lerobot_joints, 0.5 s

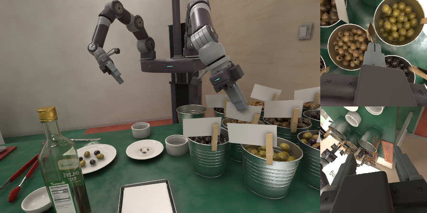R joints 3 33 22 96 62 56 -14, 456 -45 270, -3 73 -68, -61 -55 -57, 72. L joints 30 65 6 52 144 -54 -102, 512 570 210, -12 47 -87, 99 -2 -15, 1. Torso joints 769. Camera 1052 690 376, -75 -60 -29, -61 79 -7
{"right_j1.pos": 2.9, "right_j2.pos": 32.5, "right_j3.pos": 21.8, "right_j4.pos": 95.7, "right_j5.pos": 61.6, "right_j6.pos": 56.0, "right_j7.pos": -14.3, "right_grip.pos": 77, "left_j1.pos": 29.9, "left_j2.pos": 65.1, "left_j3.pos": 6.3, "left_j4.pos": 52.0, "left_j5.pos": 144.3, "left_j6.pos": -54.0, "left_j7.pos": -102.3, "left_grip.pos": 1, "t1.pos": 768.7}

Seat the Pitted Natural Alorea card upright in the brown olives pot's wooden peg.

{"right_j1.pos": 2.9, "right_j2.pos": 32.5, "right_j3.pos": 21.8, "right_j4.pos": 95.7, "right_j5.pos": 61.6, "right_j6.pos": 56.0, "right_j7.pos": -14.3, "right_grip.pos": 77, "left_j1.pos": 29.8, "left_j2.pos": 65.2, "left_j3.pos": 6.5, "left_j4.pos": 52.1, "left_j5.pos": 144.1, "left_j6.pos": -53.7, "left_j7.pos": -101.9, "left_grip.pos": 0, "t1.pos": 768.7}
